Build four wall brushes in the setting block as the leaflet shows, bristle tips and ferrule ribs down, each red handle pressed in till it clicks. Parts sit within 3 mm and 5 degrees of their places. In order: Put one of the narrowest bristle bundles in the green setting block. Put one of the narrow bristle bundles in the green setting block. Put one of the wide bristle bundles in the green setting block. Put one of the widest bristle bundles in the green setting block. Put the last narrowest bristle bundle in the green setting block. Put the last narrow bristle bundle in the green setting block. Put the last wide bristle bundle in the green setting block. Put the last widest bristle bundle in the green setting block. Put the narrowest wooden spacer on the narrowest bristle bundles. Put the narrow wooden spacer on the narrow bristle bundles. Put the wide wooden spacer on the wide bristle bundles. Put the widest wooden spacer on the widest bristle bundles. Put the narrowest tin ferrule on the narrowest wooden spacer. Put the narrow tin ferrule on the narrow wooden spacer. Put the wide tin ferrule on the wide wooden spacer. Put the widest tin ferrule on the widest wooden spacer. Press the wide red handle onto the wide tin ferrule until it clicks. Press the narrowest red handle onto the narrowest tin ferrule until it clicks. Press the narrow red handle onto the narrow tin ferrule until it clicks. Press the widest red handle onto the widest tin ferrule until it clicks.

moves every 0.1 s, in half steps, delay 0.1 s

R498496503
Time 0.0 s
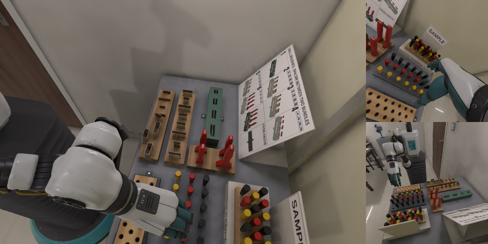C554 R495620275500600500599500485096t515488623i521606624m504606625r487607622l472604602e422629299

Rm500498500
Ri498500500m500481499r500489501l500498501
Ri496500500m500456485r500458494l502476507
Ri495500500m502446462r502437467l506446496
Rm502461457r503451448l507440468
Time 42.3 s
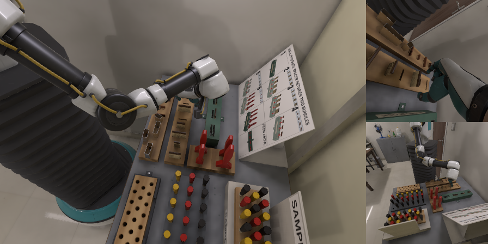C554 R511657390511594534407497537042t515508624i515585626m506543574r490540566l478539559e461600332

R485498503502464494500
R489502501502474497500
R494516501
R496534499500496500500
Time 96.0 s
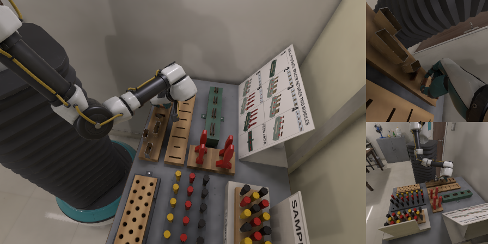C554 R484671394506593537401500516012t515527625i515564627m506544574r490540566l478539559e442611332

Rt501513496i502486495m500500498r500500498l501500498
Rt502520494i503480493m500500497r500500497
Rt502523493i504478492m500500497r500500497l501500497
Rt502523493m500500497r500500497
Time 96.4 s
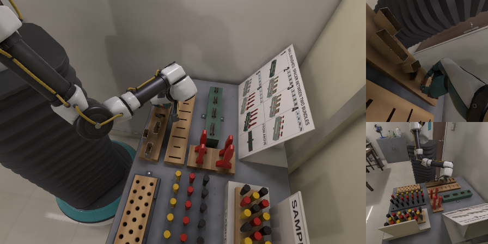C554 R484671394506593537401500516010t515528624i515562626m506544572r490540564l479539558e442611332

Rm500500497r500500497l500500498
Rm500500497r500500497l500500498
R497490500
R497474500t503522492m500500497r500501497l500501498
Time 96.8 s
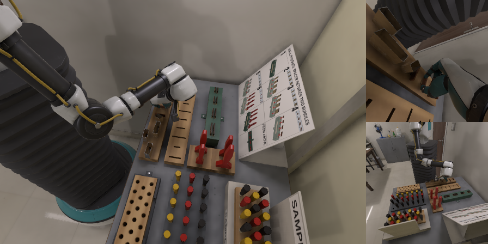C554 R484671395506593538401500516010t514528625i518562626m506544568r490540560l479539555e442611332

R503458502498506499500
R512448507498518499500m500500497r500501498l500501498
R524448511500530500500
R535452517502540501500t504521493i501477491m500501498r499501499l500501498
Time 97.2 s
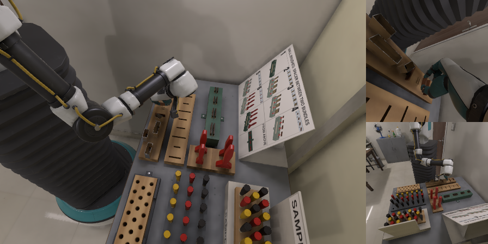C554 R485665395508593536402501520010t514529624i518563626m506544565r490541558l479540553e443610330

R545462520502544501500
R553470523500546500500
R560478527500546500500i504478492m500500499r500501499
R566486529500546500500
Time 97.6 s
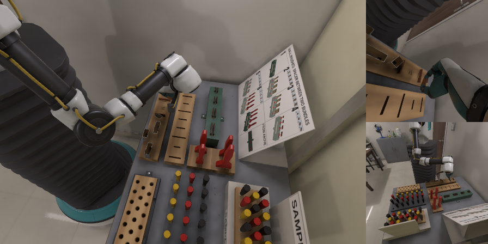C554 R494658398517593533411500546010t516528624i515562626m506545563r490542557l478541551e446608326

R572492531501544498500
R575496533501544498500
R578496533500546497500
R580496534498546499500
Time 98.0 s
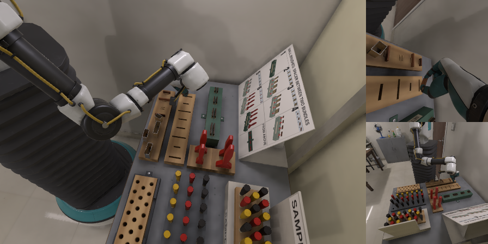C554 R508656403526593527428500570010t516528624i515562626m506545562r490542556l478541551e450607330

R580496534500546497500
R577498535501544498500
R574498532501546498500
R572498531500546497500
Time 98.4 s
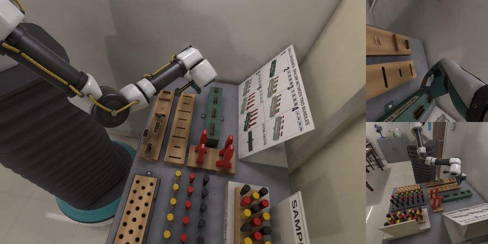C554 R523656409532593518452500588010t516528624i515562626m506545562r490542556l478541551e454605340

R566498529498546499500
R560498527500544497500
R553498523500544497500
R542500520500544497500t501522493
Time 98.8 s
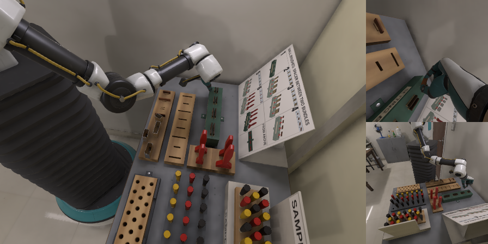C554 R537656414536593507481500598010t516528624i515562626m506545562r490542556l478541551e457602351

R533500516498544499500
R521500512498540499500
R509498507500530497500
R502496504
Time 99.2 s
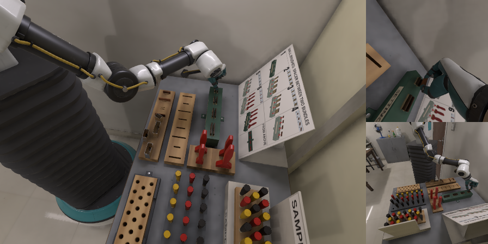C554 R545657417537593497509500600010t515529624i515562626m506545562r490542556l478541551e457600358

hold
hold
hold
hold
hold
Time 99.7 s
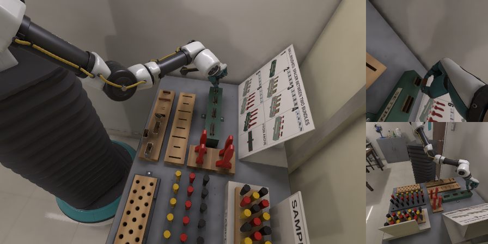C554 R546657417538593494516500599010t515529624i515562626m506545562r490542556l478541551e456601359

R496496499
hold
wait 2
R497504500
R496512502499500502500
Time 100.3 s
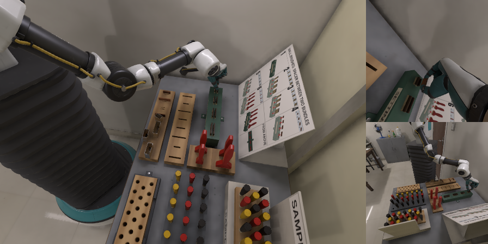C554 R545657417538593494515500599010t515529624i515562626m506545562r490542556l478541551e456601359

R495518504
R496516502
R497510500
R497502500
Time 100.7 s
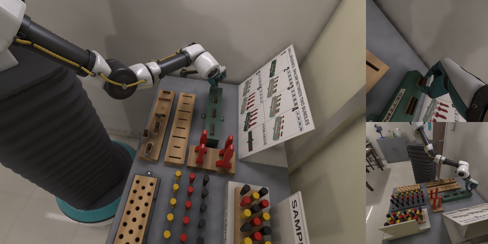C554 R545661417537593494515501599010t515529624i515562626m506545562r490542556l478541551e456600361

hold
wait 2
R497504500
R497512500
R497514500
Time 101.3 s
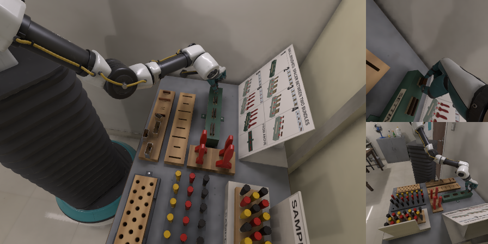C554 R545662417537593494515500599010t515529624i515562626m506545562r490542556l478541551e456600361

R497510500
R497504500
hold
hold
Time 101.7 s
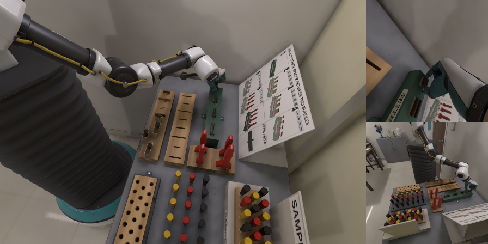C554 R545664418537593494515500599010t515528624i515562626m506545562r490542556l478541551e457600362

Rt501516495i503483494
R496498499t500506499i501494499
R496498499500500500500t500499500i500501500
R497494498t500497500i499503500
R498480499t501496500i500505500
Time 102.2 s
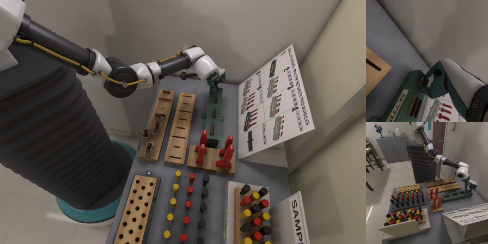C554 R545664418537593494515500599012t514527624i515563626m506545562r490542556l478541551e457600362

R496464499500498500500t501489499i500514499m500499505r500500503l500500503
R488464499500488500500t500493500i500511500m500499504r500499504l500499503
R477478497500474500500i500506500m500499509r500500505l501498506
R465490496500464500500m500500506r500499505l500499503
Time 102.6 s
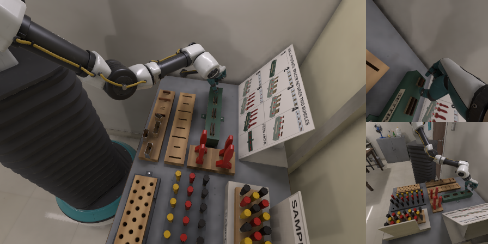C554 R545660418537593495513500599027t515518624i515575625m506544566r490542559l478541553e456601360

R457492497500458500500t500501500m500500506r500500503l500500503
R447494497500456500500r500500502l500500502
R440492499500454500500r500500502
R434496497500454500500
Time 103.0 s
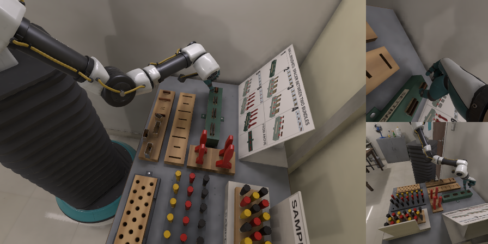C554 R537659417537593505487500599027t515518624i515576626m506543573r490542563l478540557e456603354

R428496498502454501500l501500501
R424498497500454503500r500499501
R424496497499454502500
R423496498500454500500r500499501l500499501
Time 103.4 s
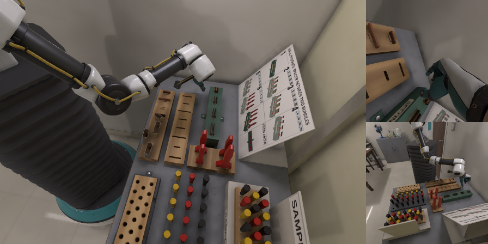C554 R524659417534593516459500591027t515518624i515576626m506543574r490541565l479540559e453605349

R421498497500456500500
R420498499500454503500
R423498498499454502500
R427500499499454502500
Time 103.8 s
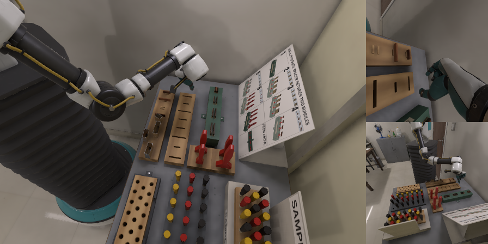C554 R510658417529593525434500575027t515518624i515576626m506543574r490540566l478539560e449608346

R430506499500456500500
R437510499500456500500
R444516500499456502500
R453516499499454502500
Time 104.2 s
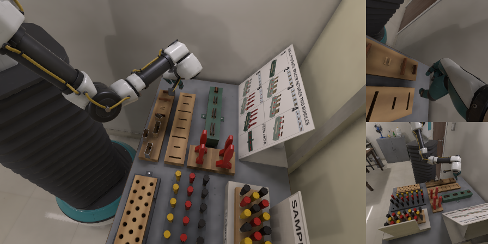C554 R496660417520593532415501552027t515518624i515576626m506543574r490540566l478539560e445610347

R462514501499456502500
R472510501500458500500
R482506501500464500500
R490502500500478500500
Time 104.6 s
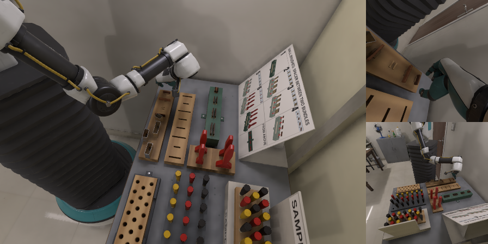C554 R488663417510593536403500525027t515518624i515576626m506543574r490540566l478539560e444609353

hold
R498498499
hold
R497498500500500500500
hold
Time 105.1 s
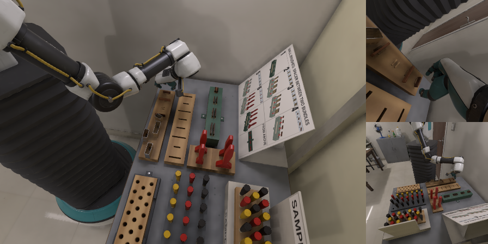C554 R487664417506593537401500515027t515518624i515576626m506543574r490540566l478539560e445609355

R497508500
R500528500
R498538499
R497530500
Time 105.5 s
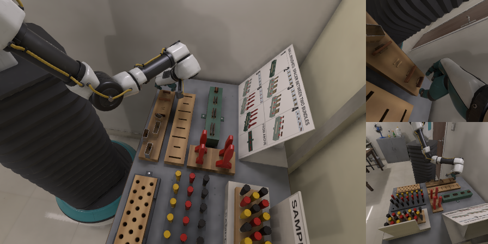C554 R487668417506593537401500515027t515518624i515576626m506543574r490540566l478539560e445608356

R497514500
hold
hold
hold
Rt500510500i500494500
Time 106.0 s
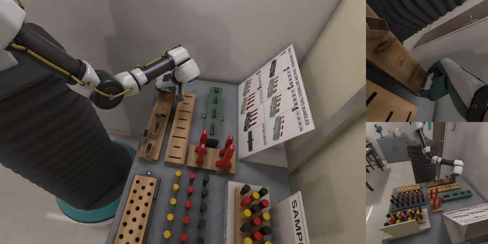C554 R487671417506593537401500515027t515518624i515576626m506543574r490540566l478539560e445608357

R497498500
Rt500504500i500494500
Rt500501500i500495499
Rt501509498i501487497m500500498r500500498l500501498
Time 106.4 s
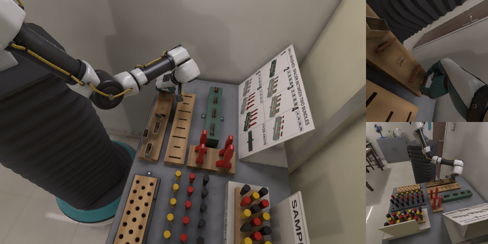C554 R487671417506593537401500515019t515524625i515571626m506543574r490540566l478539560e445608357

R498498499t502519495i503480495m500500497r500500497l501500497
Rt502522494i503479494m500500497r500500497l501501497
Rt502523493i503479493m500500497r500500497l501501497
Rm500500497r500500497
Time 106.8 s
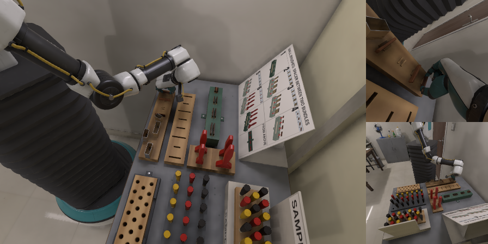C554 R487671417506593537401500515017t515525624i515569625m507543571r490540563l479540557e445608357

Rm500500497r500500497l500500498
R497490500t502521494m500500497r500500497l500500498
R497474500
R503458500500508500500t502522494i503478494m500500497r500501497l500501498
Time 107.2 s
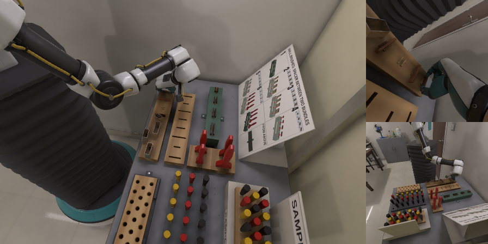C554 R487670417506593537401500515016t515525624i515569625m507544567r490540559l479540554e445608357

R511448496500520500500
R521448493500530500500
R530452491500538500500m500501498r500501499l500501499
R539460489500544500500
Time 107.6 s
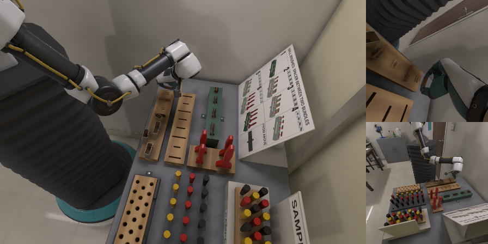C554 R490661416511593536404500529016t515525624i515569626m507544564r490541557l478541552e445609352

R548470487500546500500
R555478485500546500500r499501499
R561486484502546501500
R562492482500544500500
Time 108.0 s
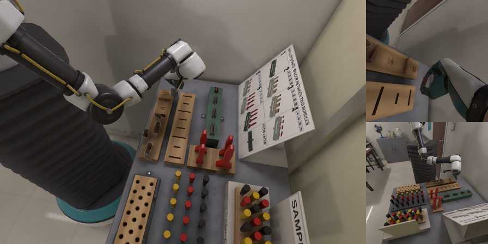C554 R501656413521593531417500556017t515525624i515569626m507545563r490542556l478542551e448609344

R568496482501544498500
R570496481501544498500
R573498481501546498500
R570498481498546499500
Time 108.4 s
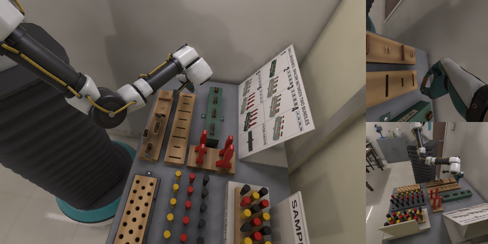C554 R514656409528593524437499578017t515525624i515569626m507545563r490542556l478542551e451606339

R569496483498546499500
R566496483500544497500
R565496482501544498500
R559498485501544498500
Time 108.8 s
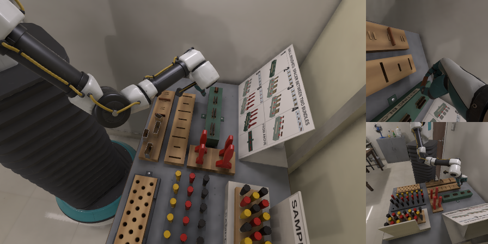C554 R528656405534593514462500593017t515525624i515569626m507545563r490542556l478542551e455604338

R554500486501546498500
R547500488500546497500
R539500492498546499500
R529498495498542499500
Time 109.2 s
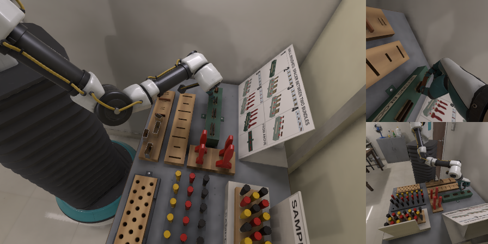C554 R539657402537593504492500600017t515525624i515569626m507545563r490542556l478542551e456604339

R520498498498538499500
R508498499500528497500
R500498500501516498500
hold
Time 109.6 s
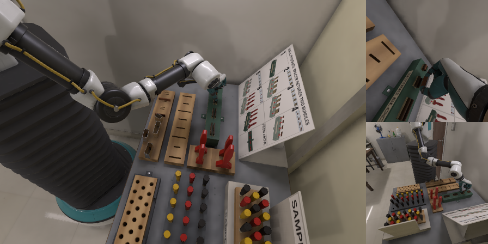C554 R543657401537593495514500599017t515525624i515569626m507545563r490542556l478542551e454605343

hold
R499496502498500499500
hold
hold
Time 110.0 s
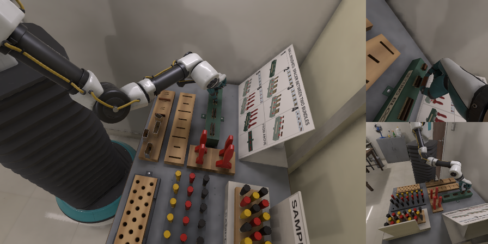C554 R543657401537593494516500599017t515525624i515569626m507545563r490542556l478542551e453605343

R496504499498500499500
R496512499498500496500
R496520499
R497518500
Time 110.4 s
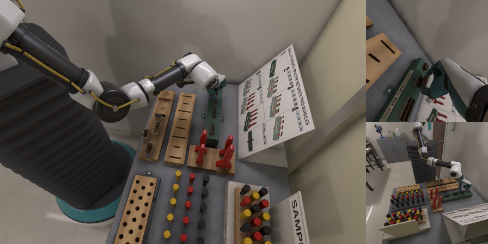C554 R543659401538592493516501599017t515525624i515569626m507545563r490542556l478542551e453606343

R497510500
hold
hold
hold
R497504500
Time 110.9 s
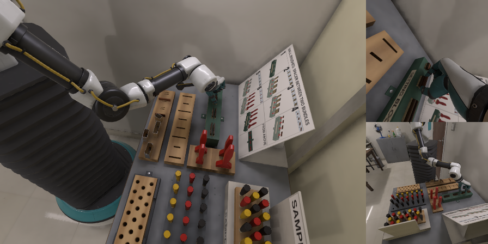C554 R543661401539592493516500599017t515525624i515569626m507545563r490542556l478542551e452606344

R497512500
R499514502
R499510502
hold
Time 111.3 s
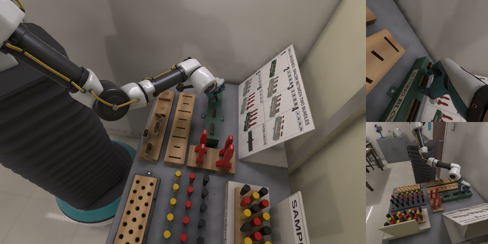C554 R543664401539592493516501599017t514525624i515569625m507545563r490542556l478542551e452606345

R497502500
hold
hold
R497500500t501511497i502489497
Rt500501500i500500501
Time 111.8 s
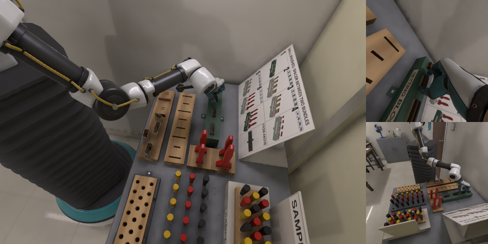C554 R543664401539592494516500599017t514525624i515569625m507545563r490542556l478542551e453606345

R497498500t500498500i500502500
R497494500t500496500i500504500
R497480500t500491500i500510499m500499503r500499502l500499501
R496464499500496500500t501490500i501510500m500499506r501497503l501498505
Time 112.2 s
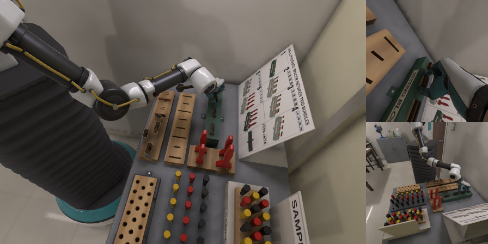C554 R543664401539592493516500599021t514522624i515571626m507545563r490542556l478542551e452606345

R488466496500486500500t501493500m500500506r500499506l500499503
R476478492500474500500t500498500i500502500m500500506r500500504l501498503
R464490487500464500500m500500505r500500503l501498503
R454492484499458502500m500500504r500500502
